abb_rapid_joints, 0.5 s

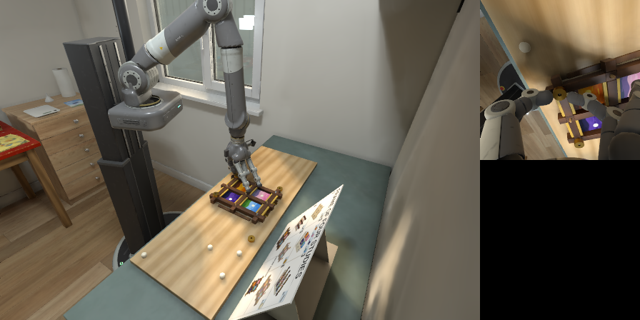R joints -6 47 -3 128 20 7 24, 444 18 61, 0 0 -100, 72 -69 0, 23, tips 0 -24 158, 30 125 157, 0 22 161, -30 125 157. Torso joints 885. Base. Camera 622 -885 729, -15 83 -54, 98 19 1
MoveAbsJ [-5.9,47.1,-3.2,127.7,19.9,6.8,24.2], vmax, fine, tool0;
g_MoveTo 23.2;
Set_thumb [0.0,-24.0,157.9];
Set_index [30.3,124.7,156.8];
Set_middle [0.0,22.5,160.5];
Set_ring [-30.3,124.9,156.8];
Set_torso [884.9];
Set_base [0.0,0.0,0.0];

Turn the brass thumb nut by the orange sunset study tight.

MoveAbsJ [-2.1,47.0,0.8,128.0,-10.7,5.8,-8.6], vmax, fine, tool0;
Set_thumb [0.0,-23.9,157.9];
Set_index [30.3,125.4,157.0];
Set_middle [0.0,22.6,160.4];
Set_ring [-30.3,125.4,156.4];
